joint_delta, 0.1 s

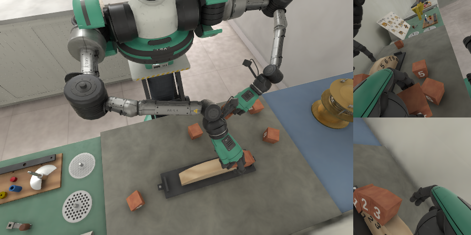R joints 92 10 -98 88 49 -62 66, 529 121 162, 10 -1 -99, 91 40 9, 77, tips 15 1 125, 23 93 125, 7 93 125, -10 40 66, -21 39 59. L joints 99 96 -118 125 121 -47 -55, 312 243 111, -13 -20 -97, -43 90 -12, 44, tips 15 -15 124, 24 -74 125, 6 -74 126, -10 -42 56, -22 -42 51. Torso joints 307. Base. Camera 651 -95 759, -49 13 -86, 28 96 -1

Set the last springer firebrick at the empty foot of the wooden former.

R510548493525544561382499t500499500i500500500m500501500l500500499 L508491532526456557657485t503463489i498519495m500519494r500500501l500500500 B500500500
